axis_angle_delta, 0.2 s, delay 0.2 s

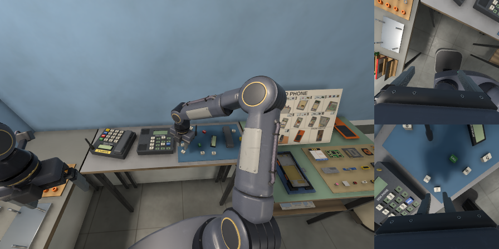R 487 -171 68, 0 0 -100, -81 -59 0, 30. L 300 232 289, 0 0 -100, 0 -100 0, 110. Base. Camera 47 -29 703, 65 -25 -72, -35 -94 0

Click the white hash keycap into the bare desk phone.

right position: -0.1 -0.1 -1.9; rotation: -0.12 0.14 0.98 1.1
left position: 0.0 0.0 0.0
base: 0.0 0.0 0.0
